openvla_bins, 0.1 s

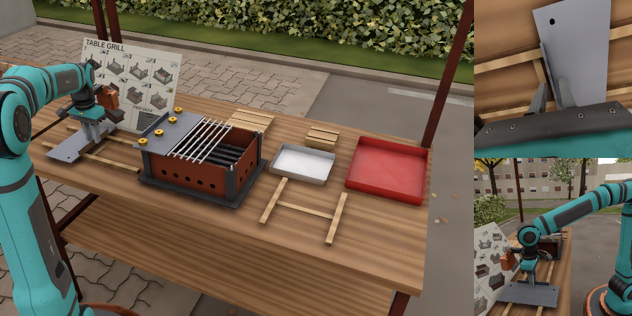R -485 -68 1381, 1 81 58, -92 -23 33, 25. Base. Camera 796, 0 -81 -59

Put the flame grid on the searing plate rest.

136 121 119 128 128 128 57 128 128 128
